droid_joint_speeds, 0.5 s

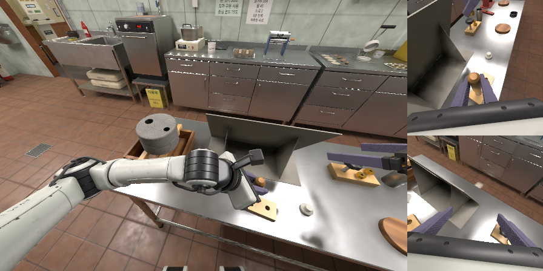R joints 82 114 -85 123 -82 41 -9, 417 -457 214, 68 19 -71, 26 -97 0, 128. L joints 58 13 -78 118 -135 67 25, 340 -173 140, 19 -68 -71, -96 -27 0, 28. Torso joints 336. Base. Head 0 45. Camera 152 0 547, 71 0 -70, 0 -100 0

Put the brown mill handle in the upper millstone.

[0.00, 0.00, 0.00, 0.00, -0.01, 0.00, 0.01, 0.00, 0.04, 0.12, 0.10, 0.10, 0.02, 0.11, 0.10, 1.00, 0.000, 0.000, 0.000, 0.000, 0.00, 0.00]
